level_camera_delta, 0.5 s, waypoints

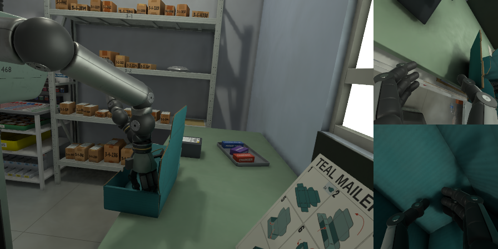R -117 399 677, 2 100 0, 74 -2 -67, 22, tips 0 -21 143, 23 20 146, 0 19 145, -23 21 145. L -144 394 1019, 70 64 -32, 14 -56 -82, 79, tips 0 54 145, 23 -46 147, 0 -42 147, -23 -42 147. Base. Camera 1218, 2 23 97, 100 -7 0

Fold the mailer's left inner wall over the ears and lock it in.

R500514498500500500504t500500501i500501501m500502501r500501501 L523442456516534493468t500482500i500519500m500516500r500516500 B500500500
